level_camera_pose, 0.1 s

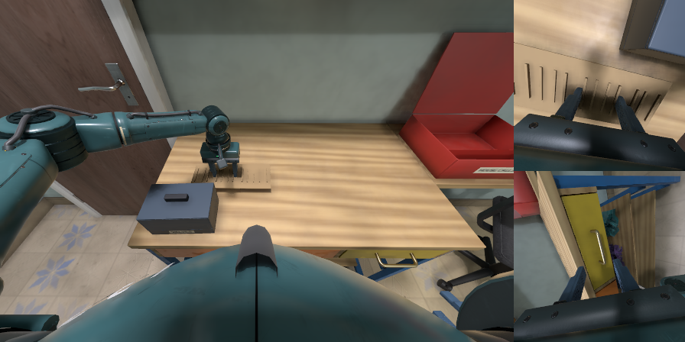R 437 527 40, -1 55 84, -2 84 -55, 51. L -110 475 407, 0 100 0, -100 0 0, 60. Base. Head 0 49. Camera 1297, 0 75 66, 100 0 0
R609632260499555584498584445051 L473619352500600500400500500060 B500500500 E500500

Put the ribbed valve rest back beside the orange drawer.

L480619351500600500400500500055
